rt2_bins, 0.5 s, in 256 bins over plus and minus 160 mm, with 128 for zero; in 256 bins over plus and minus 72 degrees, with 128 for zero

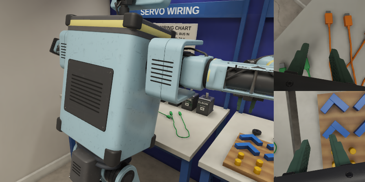R 394 -405 222, 30 5 -95, 14 -99 -1, 36. L 307 648 103, -24 44 -86, 89 46 0, 39. Base. Camera -494 -508 566, 73 60 -34, 64 -77 2

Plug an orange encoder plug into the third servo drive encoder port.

0 128 128 128 128 128 128 171 111 189 94 127 128 150 165 128 128 128
